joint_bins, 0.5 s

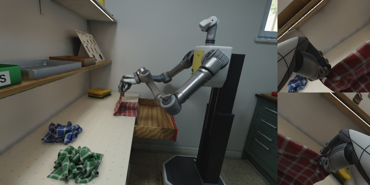R joints 28 44 -40 109 4 -58 58, 707 -241 976, 40 3 -92, 92 6 40, 0, tips 19 51 132, 26 62 137, 5 57 136, -11 51 131. L joints 39 20 -54 105 -11 -82 67, 677 23 990, 39 0 -92, -92 0 -39, 0, tips 17 -44 134, 26 -53 135, 9 -58 136, -11 -51 132. Torso joints 800. Base. Camera 518 1193 1313, 2 -96 -26, -100 -4 7

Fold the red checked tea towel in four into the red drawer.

123 139 117 143 159 106 126 0 128 128 128 128 128 128 128 128 128 128 128 128 114 122 124 141 147 100 128 0 128 128 128 128 128 128 128 128 128 128 128 128 128 128 128 128
